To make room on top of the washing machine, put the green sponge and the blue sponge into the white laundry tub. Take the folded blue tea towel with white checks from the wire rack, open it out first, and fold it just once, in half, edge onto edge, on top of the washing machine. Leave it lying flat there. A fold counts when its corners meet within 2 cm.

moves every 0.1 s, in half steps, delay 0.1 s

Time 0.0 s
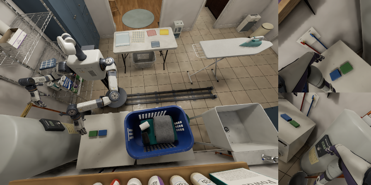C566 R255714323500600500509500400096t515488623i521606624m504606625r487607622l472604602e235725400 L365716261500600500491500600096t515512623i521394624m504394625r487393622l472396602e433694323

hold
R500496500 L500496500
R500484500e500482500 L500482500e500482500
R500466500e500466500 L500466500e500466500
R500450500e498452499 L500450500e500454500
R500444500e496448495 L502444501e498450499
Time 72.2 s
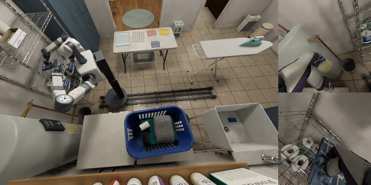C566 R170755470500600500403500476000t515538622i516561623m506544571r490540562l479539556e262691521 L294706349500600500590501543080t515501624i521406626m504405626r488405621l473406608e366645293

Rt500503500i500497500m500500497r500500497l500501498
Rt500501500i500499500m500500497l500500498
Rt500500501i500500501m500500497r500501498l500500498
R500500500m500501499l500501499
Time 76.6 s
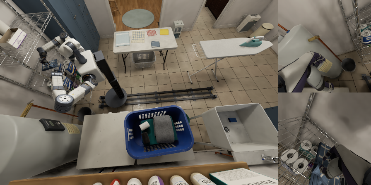C566 R171744465500600500401500485011t515529623i516566625m506543573r490540566l479539559e261687520 L294706349500600500590501543080t515501624i521406626m504405626r488405621l473406608e366645293

R502514501
R502522501t500499500
R502524501
R502524501
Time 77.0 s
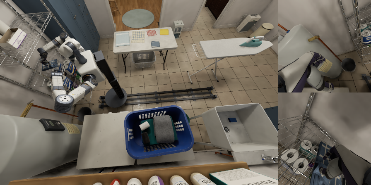C566 R171747465500600500401500485015t515526624i515568625m506543574r490540566l479539560e261688520 L294706349500600500590501543080t515501624i521406626m504405626r488405621l473406608e366645293

R502522501
R502516501
hold
hold
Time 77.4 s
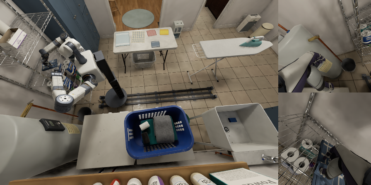C566 R171751465500600500401500485015t515526624i515568625m506543574r490540566l479539560e261689520 L294706349500600500590501543080t515501624i521406626m504405626r488405621l473406608e366645293

hold
Rt500504500i500495500
hold
Rt500504500i500495500
Rt500504500i500495500
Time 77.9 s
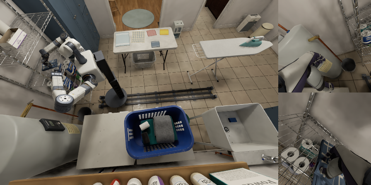C566 R171751466500600500401500485010t515529624i515564625m506543574r490540566l479539560e261689520 L294706349500600500590501543080t515501624i521406626m504405626r488405621l473406608e366645293

Ri500495500
Rt500503500i501494500
Rt500504500i501494500
Rt500504500i501494500
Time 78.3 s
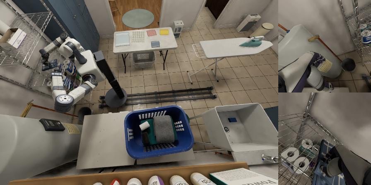C566 R171751466500600500401500485003t515532624i516558626m506543574r490540566l479539560e261689520 L294706349500600500590501543080t515501624i521406626m504405626r488405621l473406608e366645293

Rt500504500i501494500
Rt500505500i501493499
Rt500506500i501492498
Rt500507500
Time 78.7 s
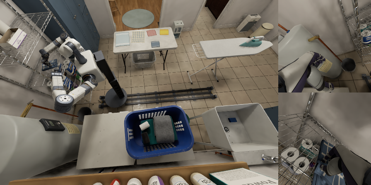C566 R171751466500600500401500485000t515534625i517554626m506543574r490540566l479539560e261689520 L294706349500600500590501543080t515501624i521406626m504405626r488405621l473406608e366645293

Rt500507498i501493498
Rt502519493i503481493m500500498r500500498l500500498
Rt503529487i505471486m500500497r500500497
Rt504533485i506469483m500500497l501500497
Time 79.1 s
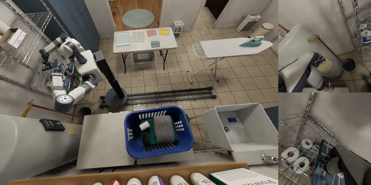C566 R171751466500600500401500485000t515536625i517552626m506543572r490540564l479539558e261689520 L294706349500600500590501543080t515501624i521406626m504405626r488405621l473406608e366645293

Rm500500497r500500497
Rm500500497r500500497l501501497
Rm500500497
Rm500500497r500500497l500500498
Rm500500497l500500498
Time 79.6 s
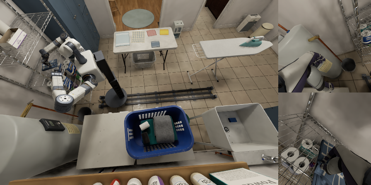C566 R171751466500600500401500485000t515536625i517552626m506544568r491540561l479540555e261689520 L294706349500600500590501543080t515501624i521406626m504405626r488405621l473406608e366645293

Rm500500497r500500497l500500498
R500494500m500500497l500501498
R503480499m500501498r499501498
R504466500m500501498l500501499
